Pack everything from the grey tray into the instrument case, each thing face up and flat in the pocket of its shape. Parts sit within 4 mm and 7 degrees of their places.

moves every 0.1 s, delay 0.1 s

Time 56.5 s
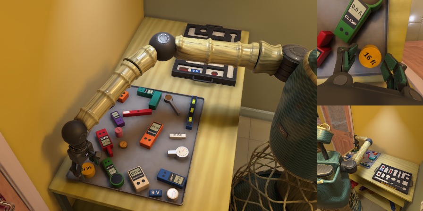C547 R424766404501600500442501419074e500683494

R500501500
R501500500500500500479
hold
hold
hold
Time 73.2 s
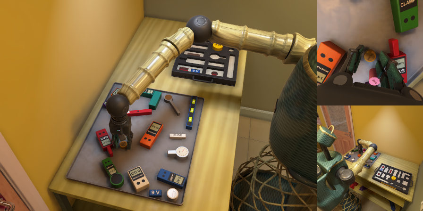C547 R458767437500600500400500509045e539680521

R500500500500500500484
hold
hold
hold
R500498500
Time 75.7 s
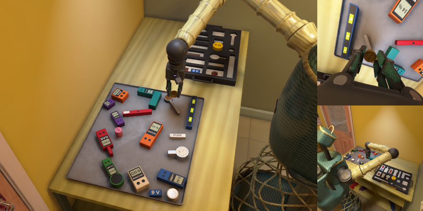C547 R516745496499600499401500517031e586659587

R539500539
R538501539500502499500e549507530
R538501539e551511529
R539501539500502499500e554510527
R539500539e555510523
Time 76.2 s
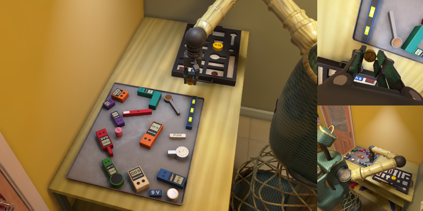C547 R537745517500600499402500520031e612662604

R539501538501502499500
R538502539
R538504539
R538507538500502499500
R536510536
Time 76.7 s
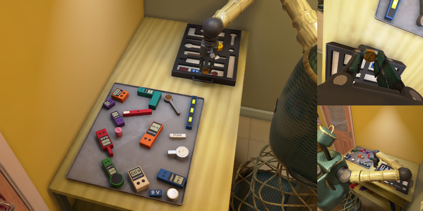C547 R557746538500600499402500522031e644668615

R531514532
R525518525e540522504
R516521516
R509521509
R503515503
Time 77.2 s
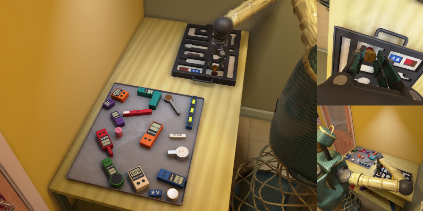C547 R571755551500600499403500523031e668679618

R500509500
R500505499
hold
hold
hold
hold
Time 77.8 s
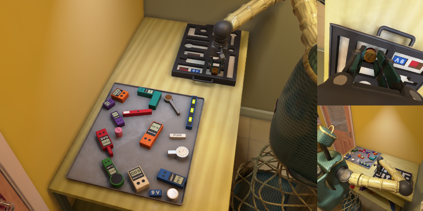C547 R571759552500600499403501523031e669680618

hold
R499499499
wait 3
R500501499
R501503499501500500500
R501505500
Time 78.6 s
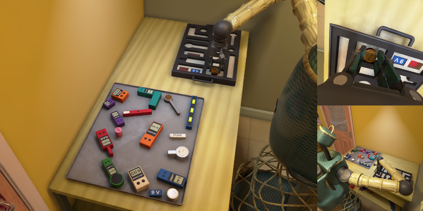C547 R571759551500600499403501523031e668680618

R500505500
R500505500
R500505499
R500505499
R500505499
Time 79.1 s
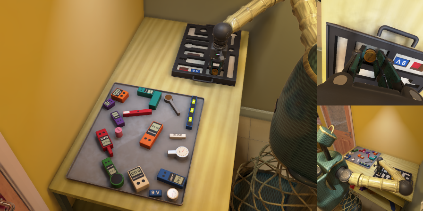C547 R571762552500600500403500523031e668681619

R500505500
R500505500
R500504500
R500502499
hold
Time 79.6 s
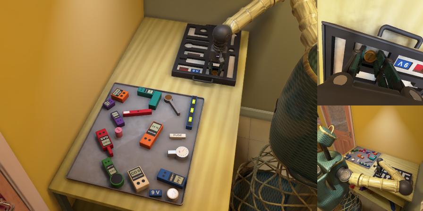C547 R571765552500600500403500523031e667681619

hold
hold
R500500500500500500510
R500500500500500500505
hold
R499499499
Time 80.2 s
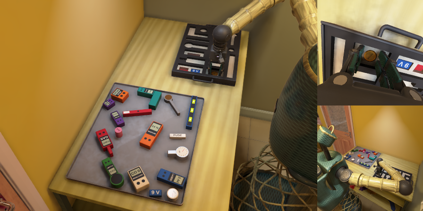C547 R571765552500600500403500523041e667681619

hold
hold
R500497500
R501492500
R499483496
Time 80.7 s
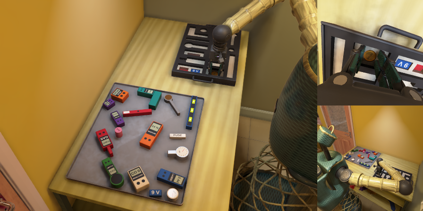C547 R571765552500600500403500523037e667681619

R496474490
R490472481500502500500
R483476469500505500500e464483497
R479484461500509499500e452482496
R477489457500514499500e444482492
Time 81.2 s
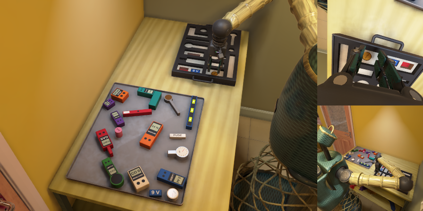C547 R567753544500600500404500527037e659675618

R477493456500518500500e444481489
R478496456500519501500
R477498456499519501500
R477499456499519500500
R477500456499519500500e446488478
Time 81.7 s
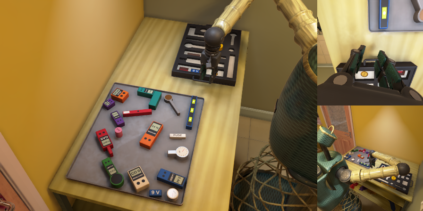C547 R555749521500600501417500555037e629665611

R477500456499519500500e448492477
R477500457500519501500e450492475
R477500457500519501500
R477500456499520500500
R477500456499520500500
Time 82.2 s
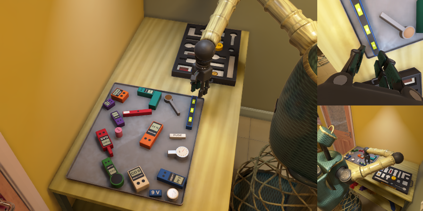C547 R543749497501600501442500581037e600658597

R477500457500519501500e458495467
R477500457500519501500
R477501456499519501500
R477502456499519501500
R478503458500518500500
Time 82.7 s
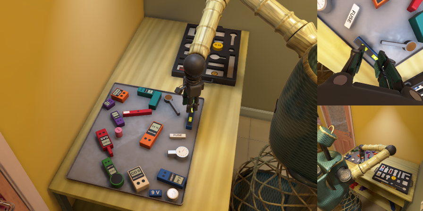C547 R530750473501600500475500597037e577655577

R479505460500517500500e468502463
R481508464500513501500e473506469
R484510470499507501500
R488511477499503501500
R492513485
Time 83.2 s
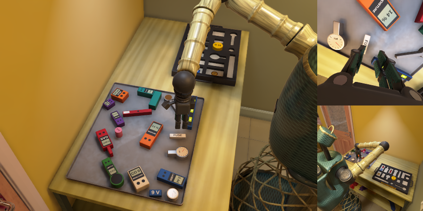C547 R520753453501600500501500600037e561656558

R495513492
R499510497
R500505500
R500502500
hold
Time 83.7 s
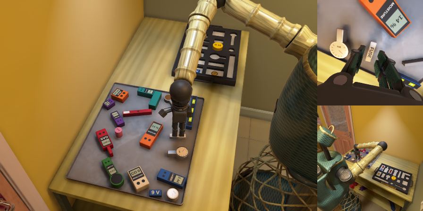C547 R517759448501600500502500600037e557659554

hold
hold
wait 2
R501500501
hold
hold
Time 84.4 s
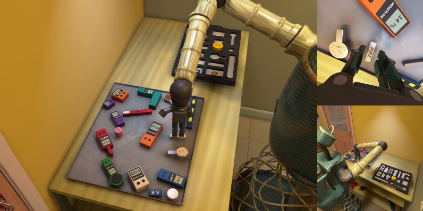C547 R517759449500600500502500600037e557659554

hold
R500504500
R500508500
R500512500
R500514500
R500513499
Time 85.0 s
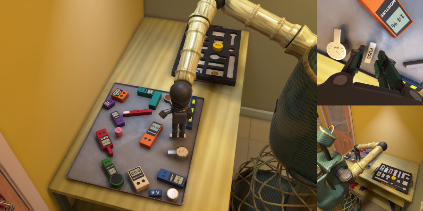C547 R517762449500600500501500600037e556660554

R500510499
R500507500
R500504500
hold
R500500500
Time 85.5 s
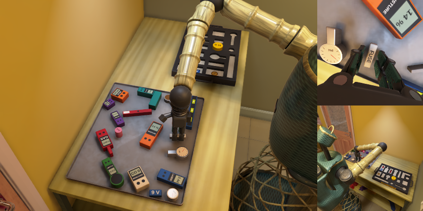C547 R517767449500600500501500600037e555663553

R500500500500500500480
hold
hold
hold
R500498500
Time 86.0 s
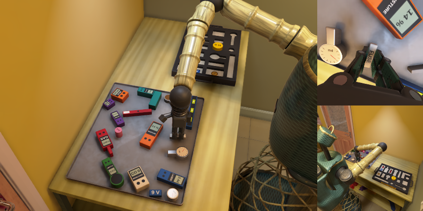C547 R517767449500600500502500600019e555663553

R500492500500500500495
R500484501
R501471506
R503462514e516481515
R507463528e524483526
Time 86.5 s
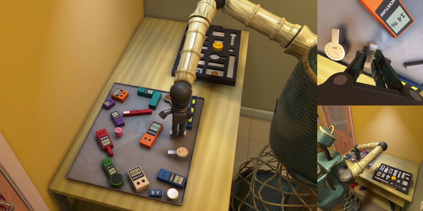C547 R517760450500600500502500600019e557659555

R510471542500501499500e532487537
R510480551500502499500e537491542
R511488554500503499500e538496541
R512494555501503500500e540500541
R511497556501503500500
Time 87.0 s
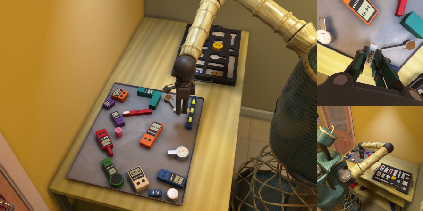C547 R522746472501600499504501600019e575653574

R512499556501503499500
R511500556501503499500
R511500555501503500500
R511500555500503500500e546510532
R512500556500503500500e546512529
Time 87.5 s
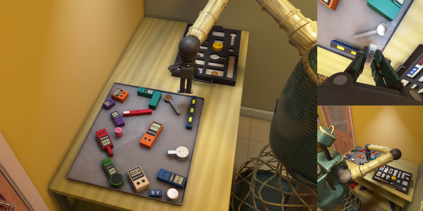C547 R528746502500600500510500600019e598654594

R512500556501503500500e546511526
R511499554501503500500
R511499554
R512500555501502500500
R511500555501503500500
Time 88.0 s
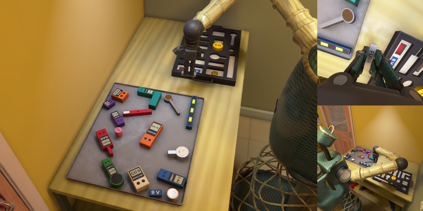C547 R534745532500600499514501599019e624660608

R511500555500504499500e540514513
R511500555500503499500e540515512
R511500555501503500500e537513509
R511501554501503500500e534512507
R511504554501503500500
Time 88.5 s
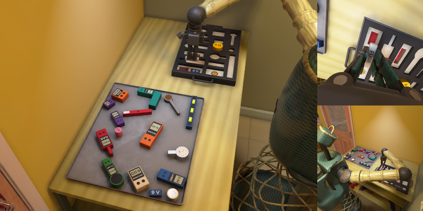C547 R540746563501600499520501598019e646667615

R511508552501502500500
R510513546501501500500
R507517538501501500500
R504520525
R502520513
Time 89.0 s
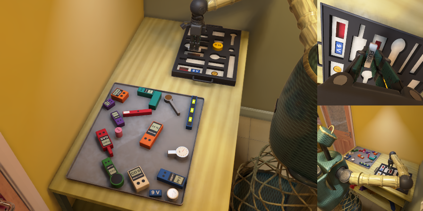C547 R546751589501600499524501597019e661674618

R501515505
R501510500
R500505499
hold
hold
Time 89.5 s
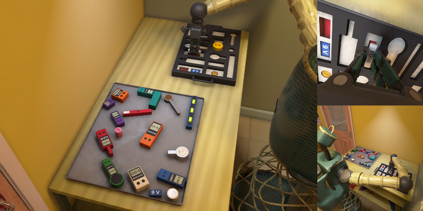C547 R547759593501600500524500597019e661676618

hold
hold
hold
R499499498
hold
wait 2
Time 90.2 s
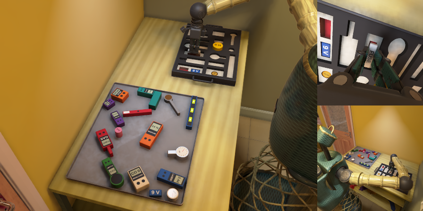C547 R546759592501600500524500597019e661676618

R500502499
R500505499
R500507499
R500506500
R500505500
R500504499
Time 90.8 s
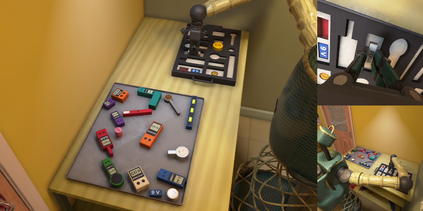C547 R546762592501600500524500597019e660676618

R500503499
R500503499
R500502499
R500502499
R500502499
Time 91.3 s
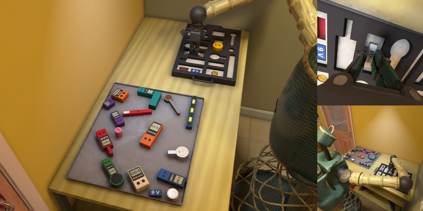C547 R546764592501600500524500597019e660677618

R500502499
R500502500
R500503500
hold
hold
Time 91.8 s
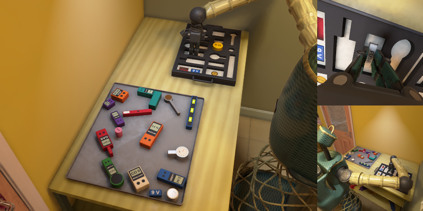C547 R546765593501600500524500597019e660677618

hold
R500499499500500500510
R500499499500500500503
R500496499
R500489499
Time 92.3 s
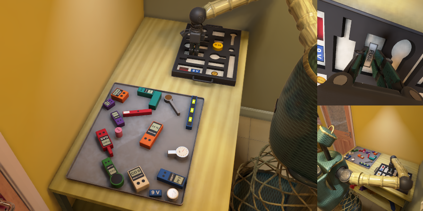C547 R546765592501600500524500597022e660677618

R498479494e502498500
R494469484
R490469470500502500507
R485476457500506500500
R483485450500510500500
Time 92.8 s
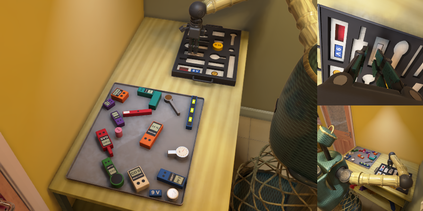C547 R543753583500600500526500597029e658674618

R482492448500514500500
R482496446500517500500e461488492
R482498446500518500500
R482499446499517500500
R481499447499517500500
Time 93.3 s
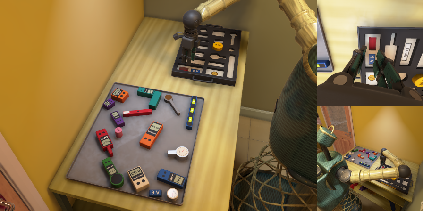C547 R534749555500600501552499585030e638666613

R482500446500517500500e455489484
R482500447500517500500
R482500447499518500500
R481500446499518500500
R481502446500517501500e455491475
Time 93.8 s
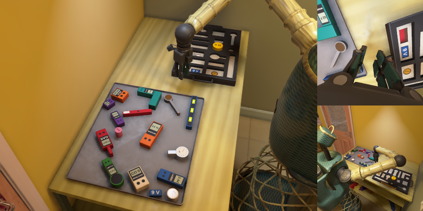C547 R524749526501600500577499564030e613659603

R482504448500516501500e456496474
R484506452499514500500
R485508457499510500500
R488512466
R492515475500502501500
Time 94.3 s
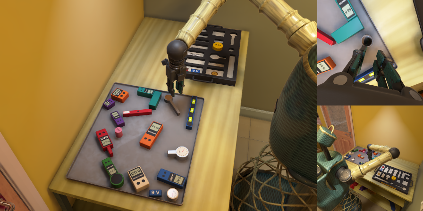C547 R515753501501600500590499544030e590655589

R495514486
R498511495
R500507499
hold
hold
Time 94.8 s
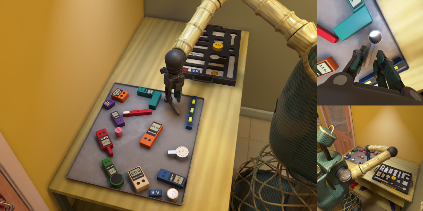C547 R513759495500600500591500542030e582657583

hold
hold
hold
R500500501
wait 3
R500504500
R501509500499499500500
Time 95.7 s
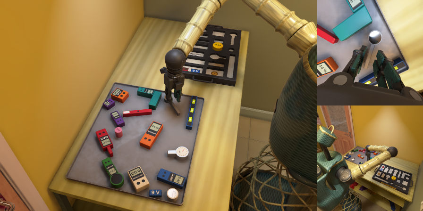C547 R513759496500600500591500543030e583658584

R501513500
R500514500
R500512499
R500510499e497508500
R500507500e498507500
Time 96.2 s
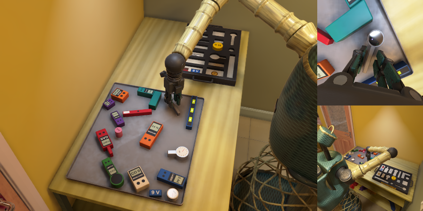C547 R514765496500600499590500543030e581661584

R500504500e499504500
R500501500
R501500500500500500481
hold
R500500500
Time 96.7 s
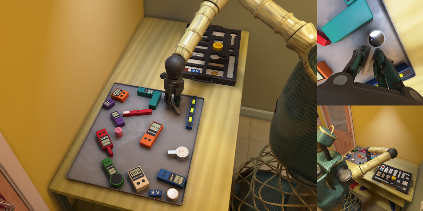C547 R514767496500600499590500543028e581663584

hold
R500498499
R500493499500500500496
R500485500500500500505
R503473504
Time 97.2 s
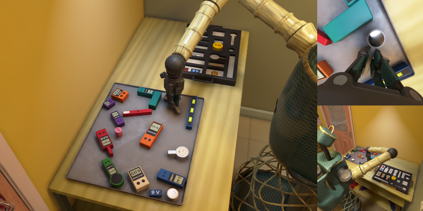C547 R514765496500600499590500543014e581662584

R507463509
R515463520500501499500
R523470531501502499500e538489524
R528480539500504500500
R530487542500506500500
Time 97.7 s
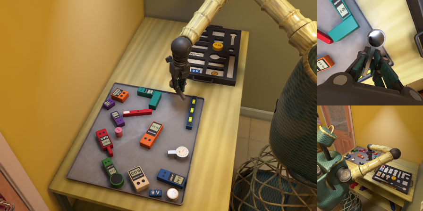C547 R521748506500600500591500541013e594654591

R532492543500507499500
R531495543501507499500
R531499544501508499500e551510524
R532500544500508499500
R533501544500508499500
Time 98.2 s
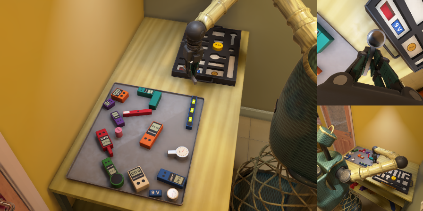C547 R538745530500600499596500529013e622655606

R532500544501507500500
R531500544501507500500
R531500543501507499500e555520513
R532500544501508499500
R532500544501508499500
